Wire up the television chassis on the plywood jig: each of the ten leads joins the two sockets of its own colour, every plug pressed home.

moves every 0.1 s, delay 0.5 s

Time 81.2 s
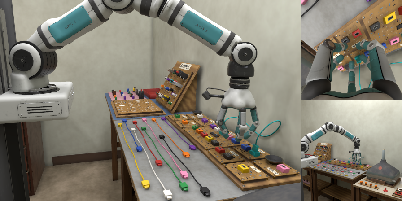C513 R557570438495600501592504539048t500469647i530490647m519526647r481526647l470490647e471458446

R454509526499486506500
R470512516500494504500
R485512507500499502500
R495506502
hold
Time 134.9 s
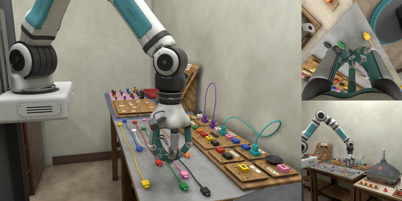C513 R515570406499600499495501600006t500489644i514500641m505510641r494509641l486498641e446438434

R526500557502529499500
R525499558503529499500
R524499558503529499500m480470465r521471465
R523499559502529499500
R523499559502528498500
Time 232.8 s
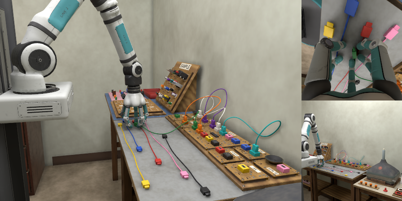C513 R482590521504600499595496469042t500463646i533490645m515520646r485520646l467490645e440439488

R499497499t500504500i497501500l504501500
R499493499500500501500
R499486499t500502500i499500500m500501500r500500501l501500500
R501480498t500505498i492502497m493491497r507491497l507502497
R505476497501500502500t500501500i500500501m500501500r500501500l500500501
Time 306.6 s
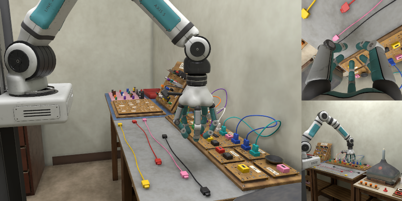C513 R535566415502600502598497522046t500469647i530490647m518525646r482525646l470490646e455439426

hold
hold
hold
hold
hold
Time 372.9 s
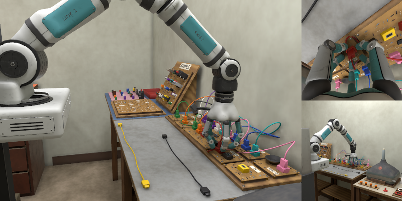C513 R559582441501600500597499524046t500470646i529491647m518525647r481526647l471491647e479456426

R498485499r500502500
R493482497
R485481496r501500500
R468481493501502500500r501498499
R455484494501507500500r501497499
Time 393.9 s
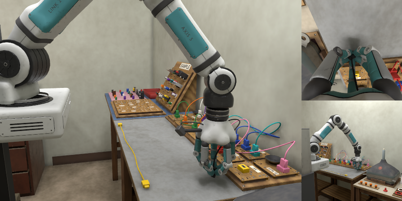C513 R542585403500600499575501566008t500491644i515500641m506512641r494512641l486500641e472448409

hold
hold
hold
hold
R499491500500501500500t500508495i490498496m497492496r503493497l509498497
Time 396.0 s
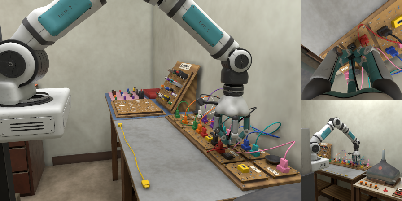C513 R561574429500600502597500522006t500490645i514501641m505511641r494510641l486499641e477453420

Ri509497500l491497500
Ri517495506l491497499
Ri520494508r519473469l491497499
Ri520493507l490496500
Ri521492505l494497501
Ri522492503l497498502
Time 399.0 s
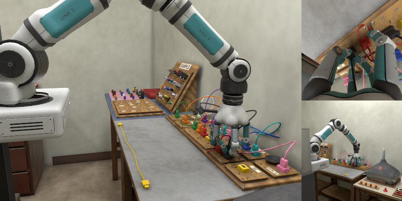C513 R561581430501600503598499522006t500489645i568481650m505510641r494509641l472494641e480456420

R498510500
R498511499
R498514499
R498516499
R498518500
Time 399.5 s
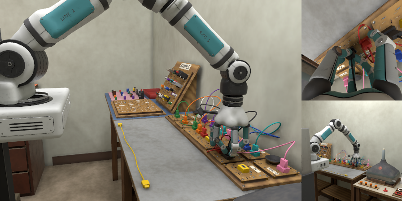C513 R561582430501600503598499522006t500488645i568481650m505509641r494509640l472494641e481457420

R498521500i516495494
R498523500
R502501500500500500500i516495494
Ri516495493
Ri514495493
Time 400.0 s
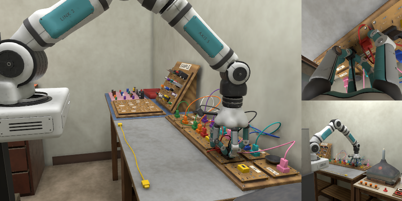C513 R561583430501600503598498522006t500489644i568481650m505509641r495509640l472494641e481458421

hold
hold
hold
Rt500532474m484475474r517476474
Rt500504493m505506504r498503498l501500501
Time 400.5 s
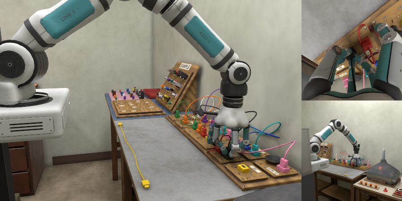C513 R561582430501600502598499522005t500488644i588475643m505508641r495508640l472494641e481458421

Rt500487497m510512505r494508500
Rt500487497i500499501
Rt500487496m509512504r494508499
Rt500483502m506508502r492510502l502500502
Rt500489505i499499502m503504501r493509505l503499503
Rt500494506i499498502r496505505l504499503
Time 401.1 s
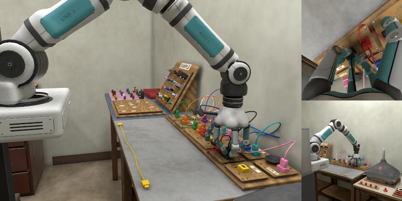C513 R561583430501600502598499522011t500485642i596472638m508511643r493510639l472493642e481458421

Rt500500504r499501504l503499502
Rr500500503
Rl501500501
Rr500500502
hold
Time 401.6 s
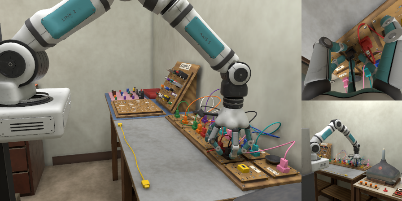C513 R562583430501600502598498522046t500464645i596470640m517523646r483523643l475493645e481458421

R499499499t500502500i488504505m501501500r499501500l495498500
R499497499t500505500i484505505r499501500
R499494499t500504500i483505505
R499488499i486504502
R498482499i488504501l499500500
R494479498i489504500
R486479497i489504500
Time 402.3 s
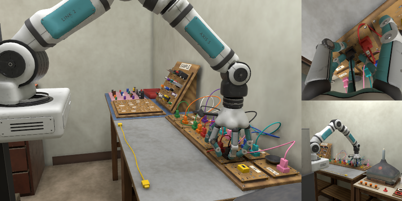C513 R562583430501600502598498522045t500468647i587472645m517524647r483524646l474491646e480457421

R470478493i489503500
R455479493500502500500i489503500
R448487508500509501500i489503500
R448497527500516501500i489504500
R453503540499521501500i489504500
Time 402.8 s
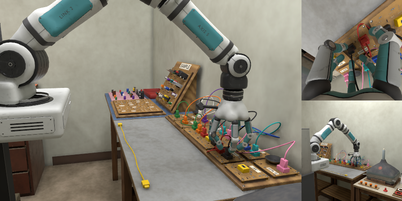C513 R560575429502600502598498522044t500470647i569478647m518524647r482524646l472491646e475451420

R457503546500523501500i489504500
R459502548500524501500i489504500
R459502547500524501500i489504500
R459503547500525501500i488504500
R460503547501527501500i488504500
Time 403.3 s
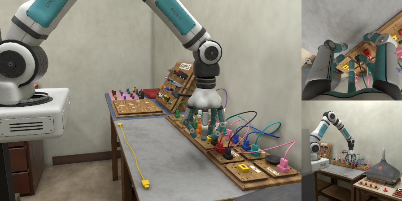C513 R533569438502600501600498500044t500470647i551483647m518524647r482524646l472491646e458437423

R459502547501527501500t500501500i498501500m499499500r501499500l501500500
R459502547501526501500t500505498i497501498m495494498r504494498l507502498
R460502547501526501500t500501500i495501500m499500500r500500501l500500501
R460502548501526501500t500499500m501501500r499501500l499500500
R460502548501526501500r498503501l497499501
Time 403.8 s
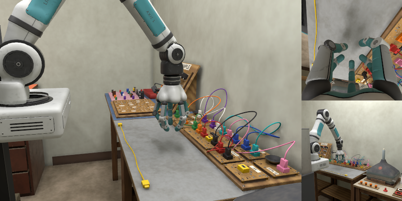C513 R511571465501600500589499454044t500470647i535489647m518524647r482524646l472491646e448434433

R460502548501525501500
R460503547501523501500
R459503547501521501500
R460503547502517500500
R463505544501511500500
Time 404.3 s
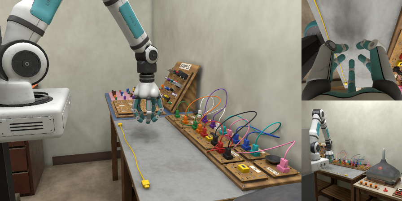C513 R491572490500600500561500420041t500471646i530490647m517523646r483523646l473491646e441434444

R473507532501506501500
R484509518
R493506507
hold
hold
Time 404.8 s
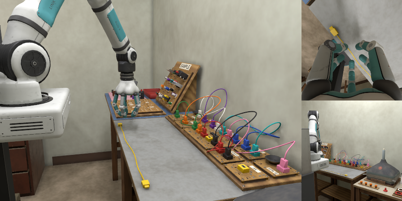C513 R470575516500600501527500404043t500470646i528491647m518524646r483524647l472491647e434438457

hold
hold
hold
R500507500500499500500
R500515500
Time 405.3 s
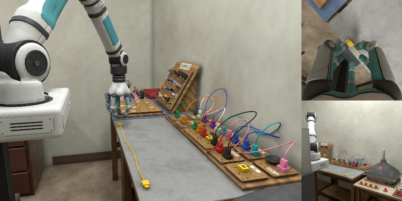C513 R463578524499600501523501403043t500470646i528491647m518524646r483524647l472491647e434440461

R500520500500499499500
R500520500
R500516499
R500511499
R499507499
R499504499
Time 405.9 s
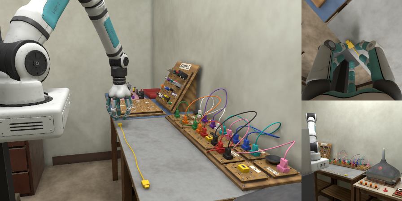C513 R464584524500600501525501403043t500470646i528491647m518524646r483524647l472491647e435443464

R499502499
R500500499
hold
hold
Ri490504500l510503500
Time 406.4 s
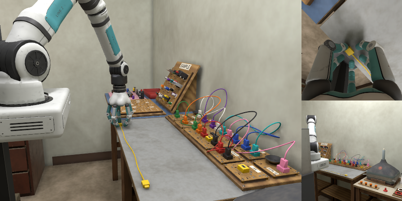C513 R464590525500600501525501403043t500470646i528491647m518524646r483524647l472491647e437446468

Ri489504499
Ri481506490l519506490
Ri481506489l519506489
Ri482506488l518506488
Ri482504487l518505487
Rl518503487
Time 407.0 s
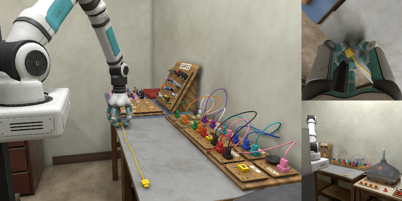C513 R464590525500600501525501403044t500470646i522493647m518524646r483524647l478493647e437446468

Ri482501488l518501488
Ri483500489
hold
hold
R502489490
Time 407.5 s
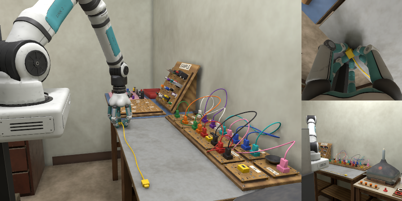C513 R464590524500600501525501403043t500470646i514499641m518524646r483524647l485499642e437446468

R503480483
R502485487
R500495495
hold
R500499500
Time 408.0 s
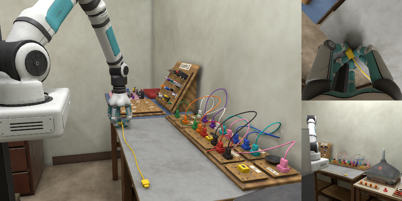C513 R464589523500600501525501403043t500470646i514499641m518524646r483524647l485498642e437445466

R500499499
Rt500510500m494492500r506491500
Rt500517500m494491500r507491500
Rt500526490m488484490r512484490
Rt500529484m488484489r512484489
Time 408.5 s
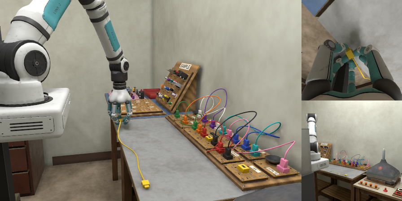C513 R465585520500600501525501403043t500470646i514499641m518524646r483524647l485498642e436442463

Rt500530481i483498490m489484488r511484488l518498489
Rt500520488m490485488r510484488
Rt500517489i482498489m491484487r509484487l519499488
hold
Ri481499488l520500487
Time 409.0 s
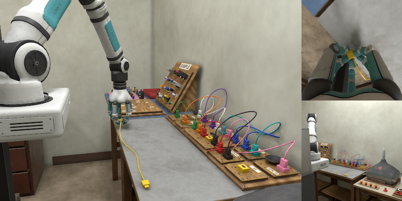C513 R465585520500600501525501403012t500488644i514501640m508513642r492512642l485500641e436442463

hold
hold
hold
hold
hold
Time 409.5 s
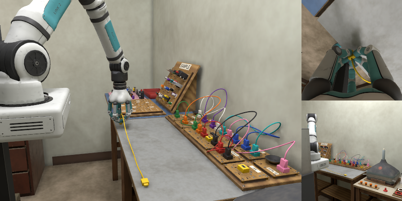C513 R465585520500600501525501403008t500489644i514500640m507511640r494510641l485499641e436442463

hold
R500490499t500508495i492498498m497494498r504493497l509499497
R502480497500499500500t500521485i476503484m487481484r514480483l525504483
R511469490500495500500t500530474i465507469m480471468r520471467l537507467
R523463482500489500500t500531473i465507467r520471466l537507466
R537471473499482500500r519472467
R547486466498476499500i465507468m481473469l536507467
R552496463498472499500
R552499463498471499500
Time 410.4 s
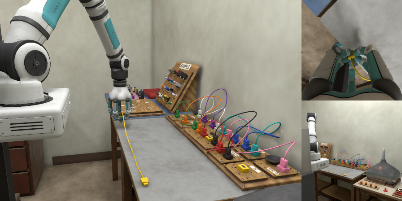C513 R466579519500600501526501404007t500488644i514500641m506510641r494509641l486499642e435438458

R552499462499469498500
R551500462499468498500
R551500462499468498500
R552499462499468497500
R552499462499469497500
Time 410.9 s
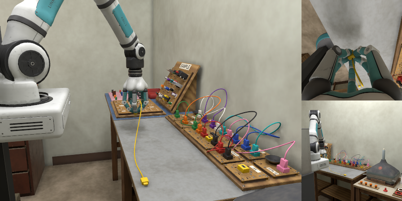C513 R492570500501600499567499426006t500489644i514500641m506509640r494509641l486499641e442436447

R553499463499470497500m481472468r520471467
R555499467500471497500
R556500473500473498500
R556503484500479498500
R552506494500486498500
